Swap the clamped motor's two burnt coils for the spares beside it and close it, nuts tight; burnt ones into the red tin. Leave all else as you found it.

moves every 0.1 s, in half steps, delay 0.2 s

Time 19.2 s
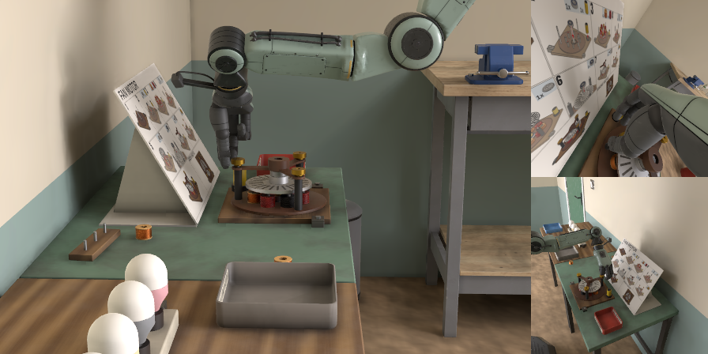C514 R482603692501600500505500600033t519530649i531582650m508583650r486549580e571543661

R500502453
R448504470
R419502495
R435500520
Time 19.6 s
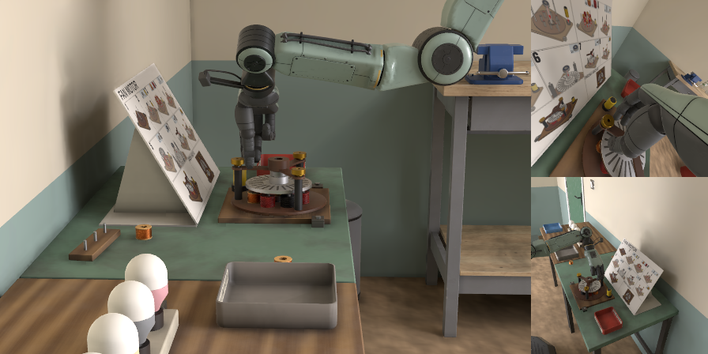C514 R491603686500600501505499600035t519529649i530586650m508582650r486549580e577547659

R475498544
R531498540
R573498515
R575500488
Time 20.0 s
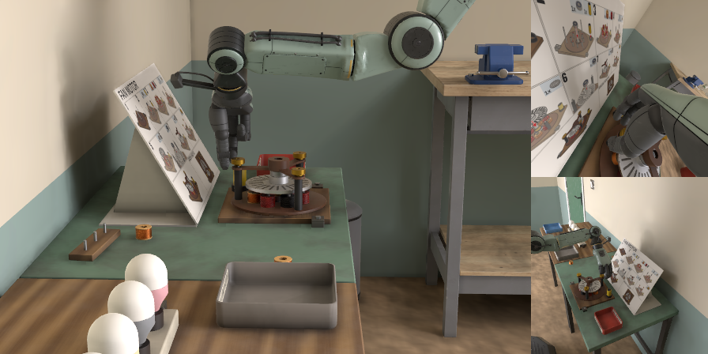C514 R480603691501600500505500600034t519530649i531583650m508583650r486549580e569542661

R543502462
R490500453
R441502474
R418502500
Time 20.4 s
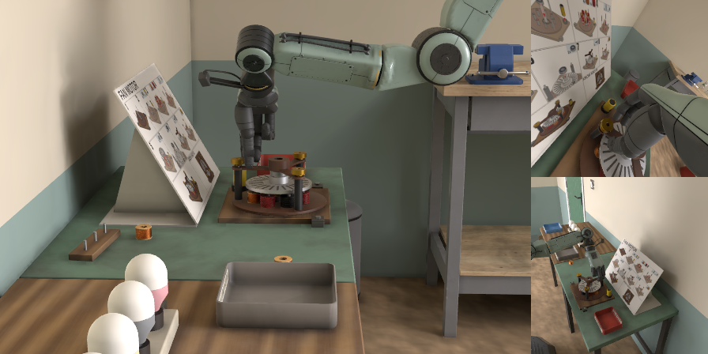C514 R493603688499600500505500600034t519529649i531582650m508583650r486549580e581550660

R442500527
R486498546
R541498536
R578498510
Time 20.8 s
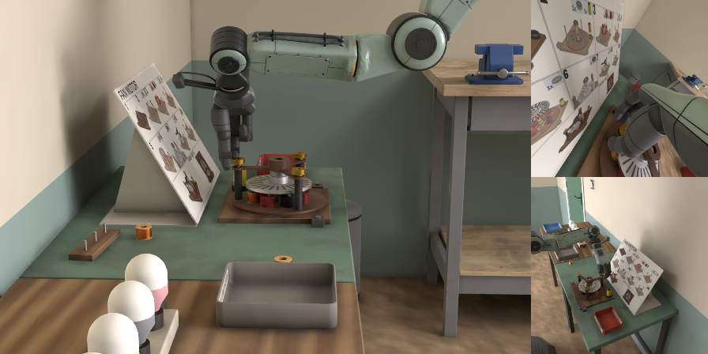C514 R480603688501600500505500600034t519530649i531583650m508584650r486549580e569542660

R569500481
R533502456t494506499
R478500458t499502499
R434502480
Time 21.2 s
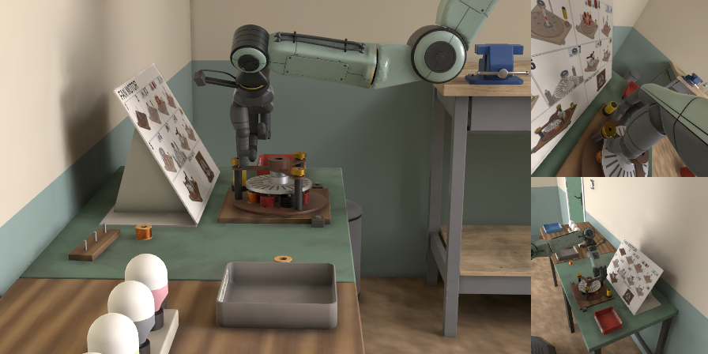C514 R492603690500600500505500600035t520528649i531582650m508583650r486549580e581549661

R419500503t501500500
R450500532i500494500
R496498546
R550498532
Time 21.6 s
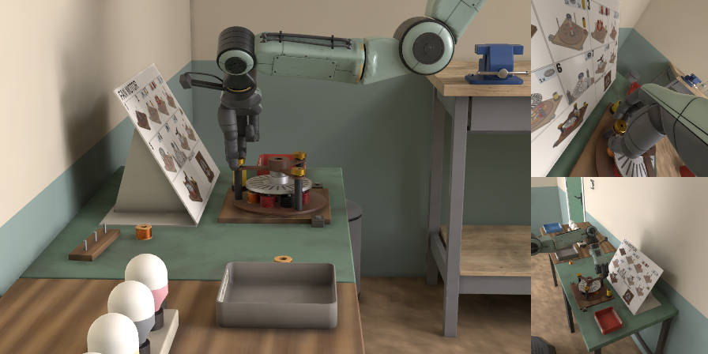C514 R483603687500600500505499600036t519530648i531584650m508587651r486549580e571543659

R579498507i500501500
R564500476
R524502452t495507499
R467502460t499502500
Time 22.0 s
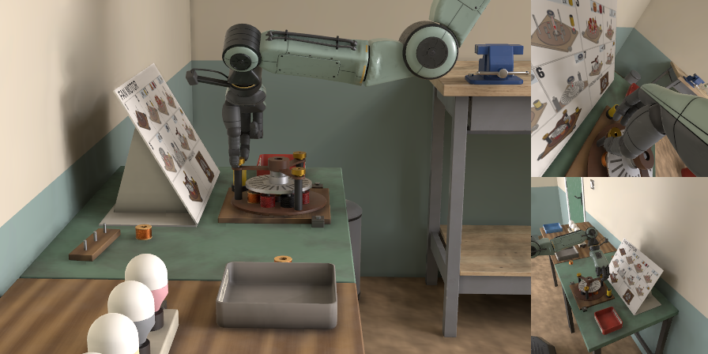C514 R489603692500600500505500600039t524524649i531582650m508583650r486549580e578548661

R425502486
R423500511i500496499
R457500538i500494499
R508498545i500498500
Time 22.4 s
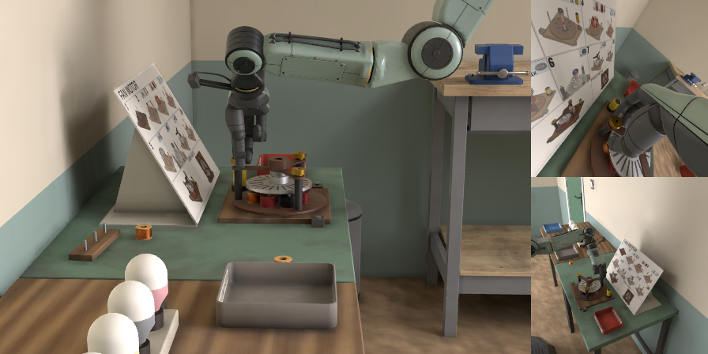C514 R486603686500600501505499600037t519530649i531587651m508585651r486549580e574545659

R557496524
R580498499i500501500
R557502471t496504499
R510500453t499504499
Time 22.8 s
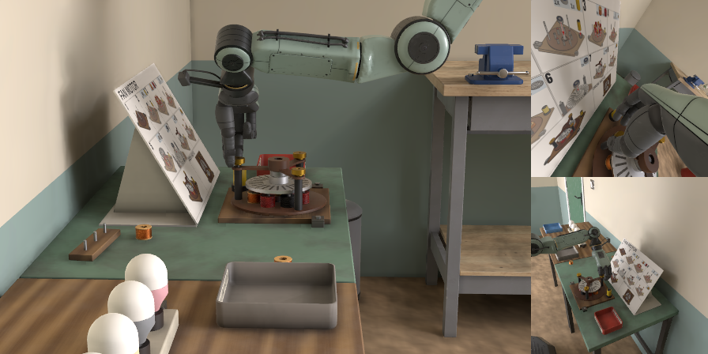C514 R485603692500600500505500600037t523526650i531582650m508583650r486549580e575546662

R457502464t500501500
R422502488
R430502515i500494499
R468500542
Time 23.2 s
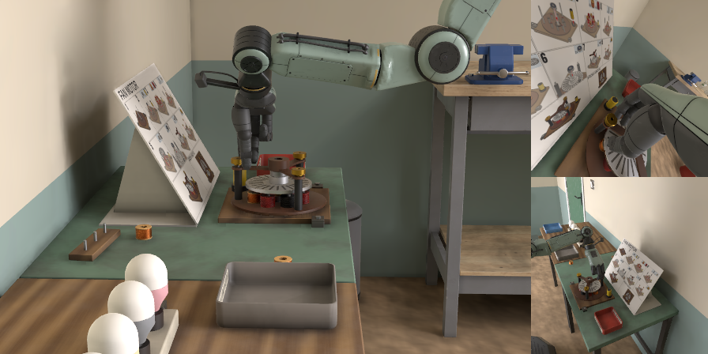C514 R489603686500600501505499600036t519530649i531588651m508582650r486549580e578547659

R512500534i500499500
R538496498
R537498482
R518500488
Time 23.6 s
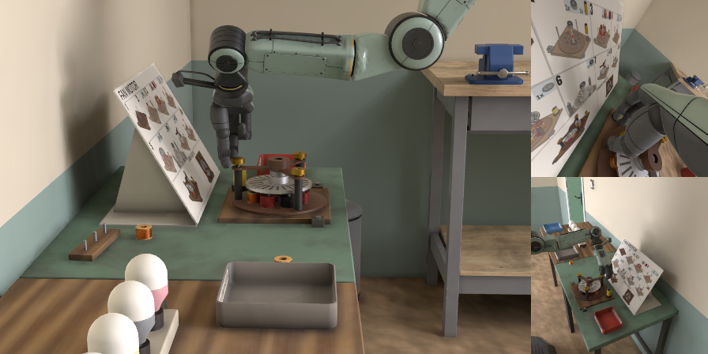C514 R482603691501600500505500600033t519530649i531582650m508583650r486549580e570543661

hold
hold
hold
hold
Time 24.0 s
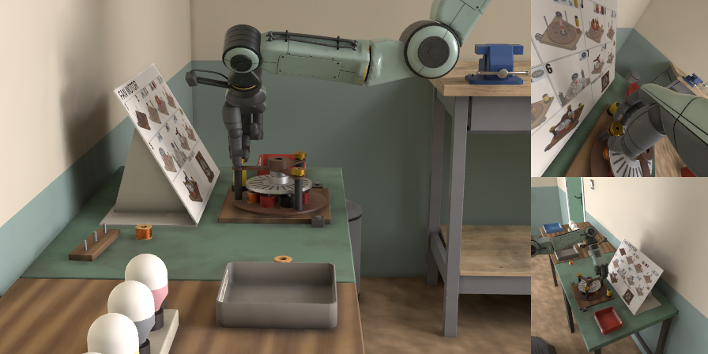C514 R486603689500600500505500600033t519530649i531582650m508583650r486549580e576546660

R502496500
R500494500
R498496500
hold
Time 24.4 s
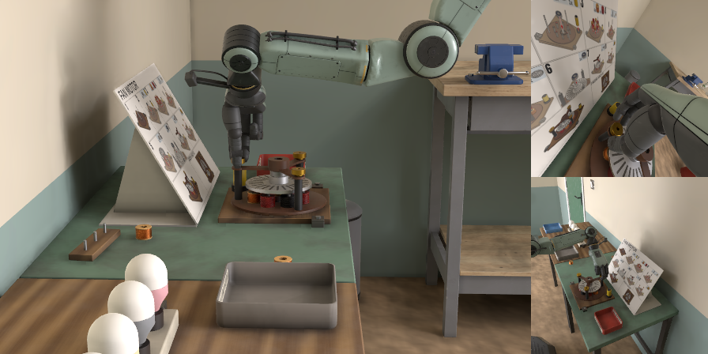C514 R487602689500600500505500600033t519530649i531582650m508583650r486549580e575546660

hold
hold
hold
hold
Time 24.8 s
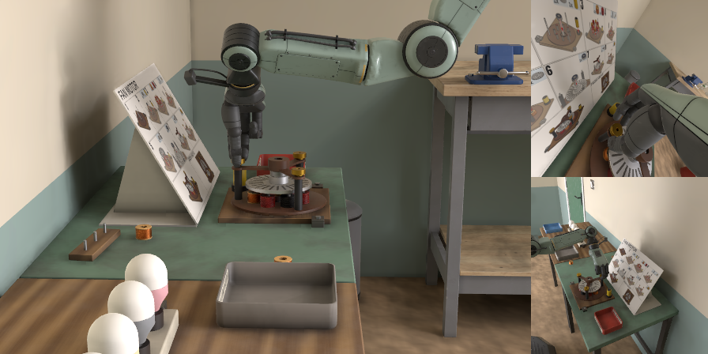C514 R486602689500600500505500600033t519530649i531582650m508583650r486549580e575546660

hold
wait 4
Rt500504500i500496500m500496500
Rt500506500i500495500m500495500
Ri500495500m500495500
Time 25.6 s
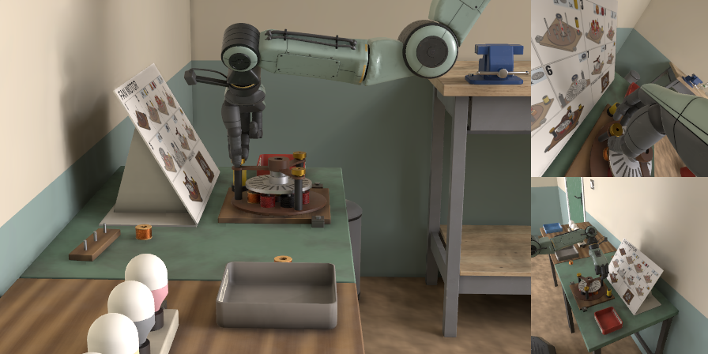C514 R486602689500600500505500600033t519530649i531582650m508582650r486549580e575546660

Rt500505500i500495500m500495500
Rt500500499i500495500m500495500
Ri500495500m500495500
Rt500506499i500498499m500499499
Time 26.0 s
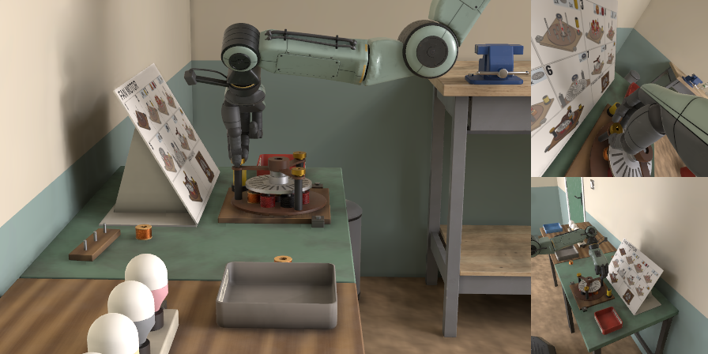C514 R486602689500600500505500600021t520535649i531576650m508576650r486549580e575546660

R500500500t501515497i499496498m500497498r500500497
Rt502521494i499493497m500494496
Rt502520494i498491497m500492496r500500496
Rr500500497
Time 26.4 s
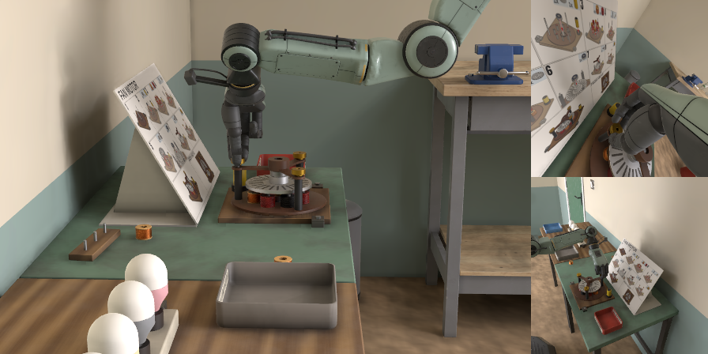C514 R486602689500600500505500600019t520537649i531575650m508575650r486549578e575546660

Rr500500497
R500498502500484500500r500500497
R500498502500456500500r500501497
R500498502500442500500
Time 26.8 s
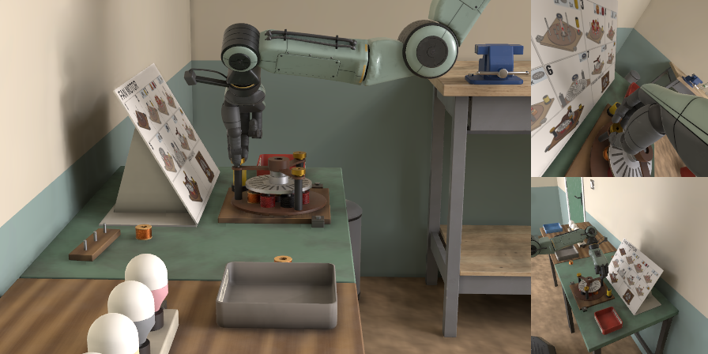C514 R486602689500600500503500600017t520538648i531574650m508574649r487549574e575546660

R500496502500442502500r500501497
R500492502500454502500
R500490502500470500500r500501497
R500484498500484500500
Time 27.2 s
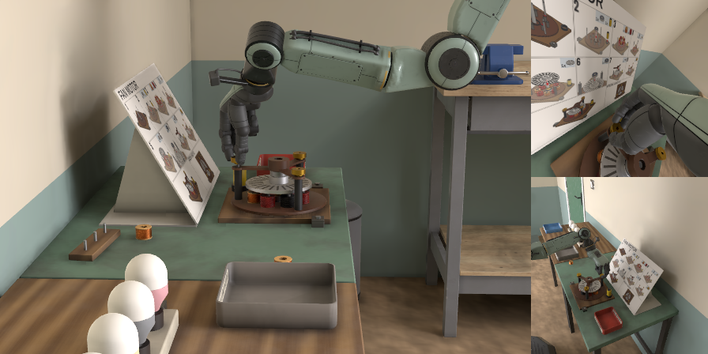C514 R486601689500600500463500593017t520538648i531575650m508574649r486550570e586552662

R501472494
R502470481500492502500
R506482460500480500500
R512492434500468500500
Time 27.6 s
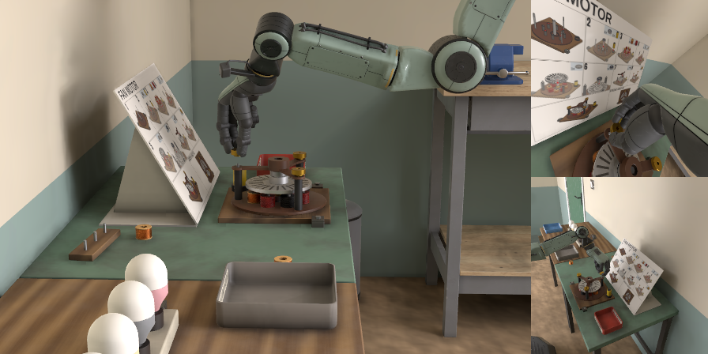C514 R486596688500600500453500588017t520538648i531575650m508574649r486551568e589553662

R518498406500456500500
R521500391498450500500
R519500389498450500500
R516502406498456500500
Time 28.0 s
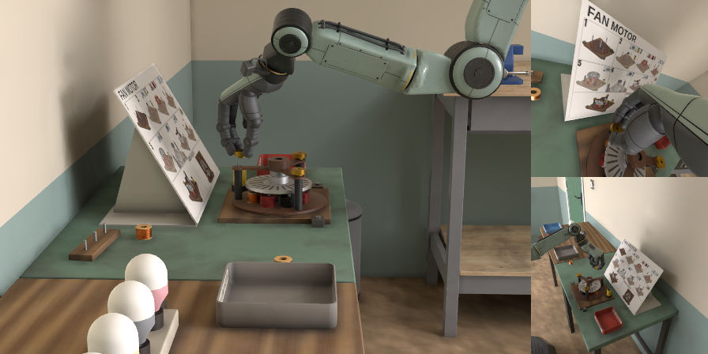C514 R489595671500600501430499572017t520538648i531575650m508574649r486551568e596556660

R513508430498466498500
R507524456498478498500
R502546479
R501570494500498500500
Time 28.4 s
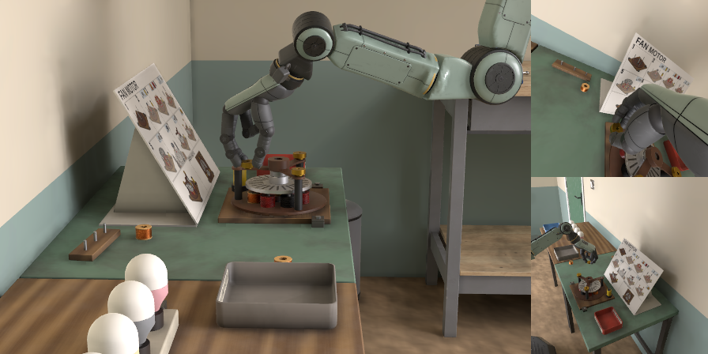C514 R493596653500600500412500548017t520538648i531575650m508574649r486551568e604558657

R500590500
R500594502t500518494m499492497r500501499
R500580502
R500558502498500502500
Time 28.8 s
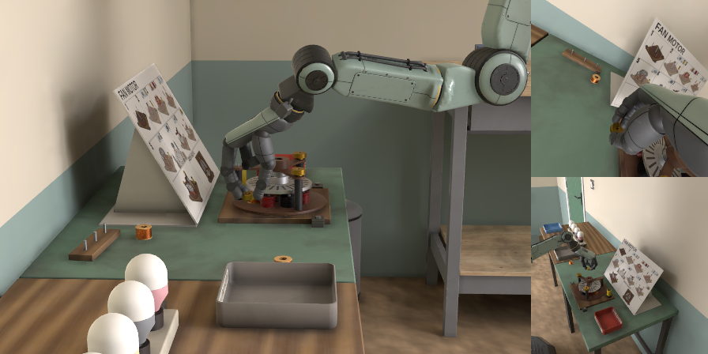C514 R493613651501600501411500546017t520538648i531575650m508574649r486551568e606558657

R502538502
R502522502
hold
hold
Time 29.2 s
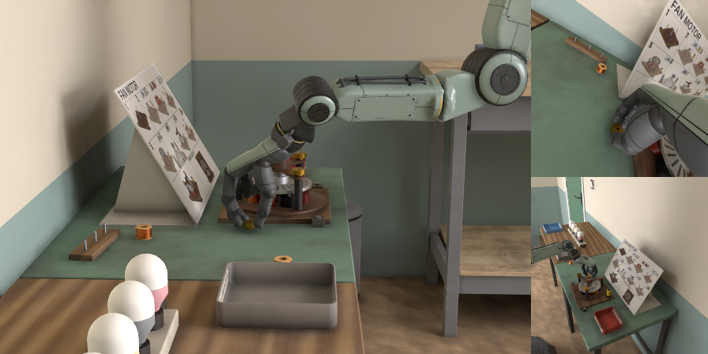C514 R493625651500600500411500546017t520538648i531575650m507574649r486552567e606558657

hold
Rt500513496i499493498m500494498
Rt500504499i500498499m500498499
Rt500499500i500501500m500501500
hold
